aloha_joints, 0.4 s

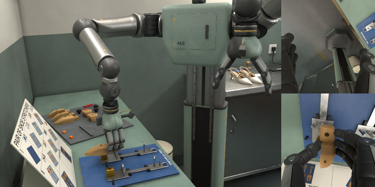R joints 93 31 -117 93 -70 1 97, 521 -206 934, -5 -8 -100, 56 82 -10, 21, tips 0 -20 144, 23 20 146, 0 19 146, -23 20 146. L joints 139 40 -130 110 -73 31 -118, 498 256 1207, 0 0 -100, 0 -100 0, 126, tips 0 76 145, 23 -74 147, 0 -74 147, -23 -74 147. Torso joints 849. Base. Camera 1325 354 1429, -85 -45 -29, -45 89 -4
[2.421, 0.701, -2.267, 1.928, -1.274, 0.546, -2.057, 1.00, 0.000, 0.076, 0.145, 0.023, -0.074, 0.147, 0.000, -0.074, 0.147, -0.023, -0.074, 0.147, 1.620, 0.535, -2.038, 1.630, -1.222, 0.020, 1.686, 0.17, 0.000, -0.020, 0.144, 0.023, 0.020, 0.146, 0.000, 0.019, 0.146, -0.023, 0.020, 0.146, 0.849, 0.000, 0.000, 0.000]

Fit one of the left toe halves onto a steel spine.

[2.421, 0.701, -2.267, 1.928, -1.274, 0.545, -2.057, 1.00, 0.000, 0.076, 0.145, 0.023, -0.074, 0.147, 0.000, -0.074, 0.147, -0.023, -0.074, 0.147, 1.612, 0.533, -2.042, 1.620, -1.215, 0.017, 1.669, 0.05, 0.000, 0.000, 0.136, 0.023, 0.008, 0.142, 0.000, 0.007, 0.142, -0.023, 0.006, 0.141, 0.849, 0.000, 0.000, 0.000]
